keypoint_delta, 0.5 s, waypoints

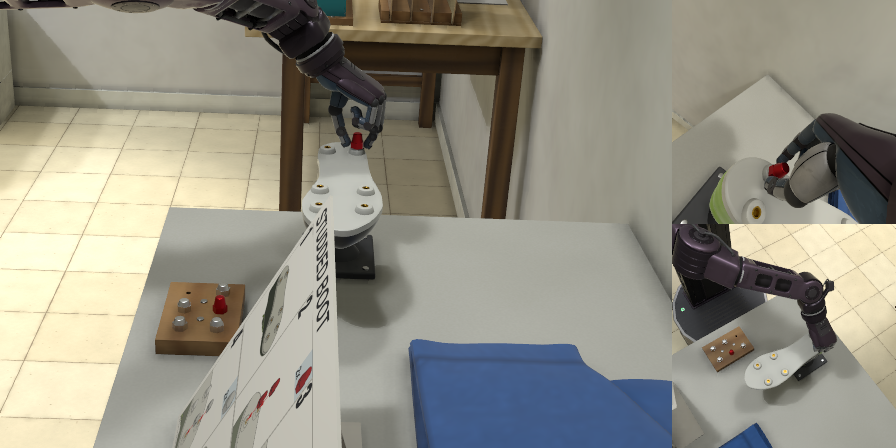R 51 531 1387, 0 100 0, 100 0 0, 8, tips 14 24 104, 13 53 106, 6 37 59, -8 35 53, -18 34 47. Base. Camera 1499, 2 43 90, 100 -4 0

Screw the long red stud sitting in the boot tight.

R500500500508500500492500500t489507500i511493500m500500500r500500500l500500500 B500500500
